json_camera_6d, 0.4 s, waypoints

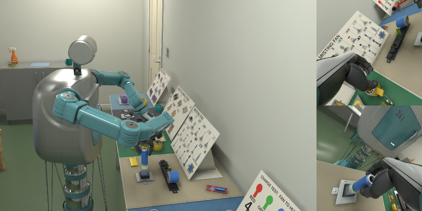R -71 244 1599, -2 94 34, -94 -14 32, 39, tips 15 19 124, 23 74 125, 6 74 126. L -39 173 1860, -2 94 34, -97 -10 23, 30, tips 15 -24 125, 23 -69 125, 7 -69 125. Base. Camera 920, 2 -94 -34
{"right": {"position": [-0.071, 0.244, 1.599], "rotation": [-0.349, 0.314, -0.883, -0.937, -0.140, 0.321], "gripper": 0.039, "thumb": [0.015, 0.019, 0.124], "index": [0.023, 0.074, 0.125], "middle": [0.006, 0.074, 0.126]}, "left": {"position": [-0.039, 0.173, 1.860], "rotation": [-0.254, 0.322, -0.912, -0.967, -0.105, 0.233], "gripper": 0.030, "thumb": [0.015, -0.024, 0.125], "index": [0.023, -0.069, 0.125], "middle": [0.007, -0.069, 0.125]}, "base": [0.000, 0.000, 0.000]}

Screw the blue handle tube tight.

{"right": {"position": [-0.071, 0.244, 1.599], "rotation": [-0.027, 0.331, -0.943, -0.999, -0.029, 0.019], "gripper": 0.040, "thumb": [0.015, 0.020, 0.124], "index": [0.023, 0.073, 0.126], "middle": [0.006, 0.075, 0.125]}, "left": {"position": [-0.039, 0.173, 1.860], "rotation": [-0.255, 0.321, -0.912, -0.967, -0.104, 0.233], "gripper": 0.031, "thumb": [0.016, -0.024, 0.125], "index": [0.023, -0.069, 0.125], "middle": [0.007, -0.070, 0.125]}, "base": [0.000, 0.000, 0.000]}
